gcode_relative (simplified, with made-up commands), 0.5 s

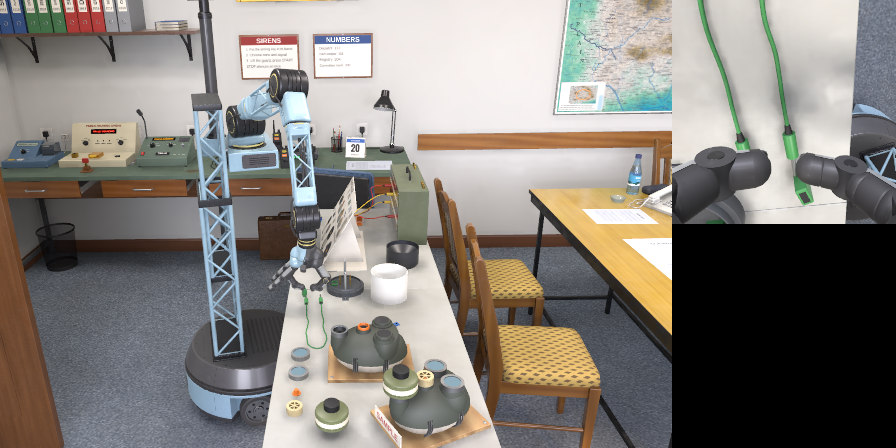R 172 -671 71, 0 10 -100, -92 38 4, 17, tips 0 -21 157, 30 123 158, 0 19 160, -30 125 157. Camera -158 -2461 1024, 22 90 -36, 97 -24 -2

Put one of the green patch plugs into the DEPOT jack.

G91 G1 X-1.9 Y3.4 Z-60.8 A-0.2 B0.2 C0.6 S16.6
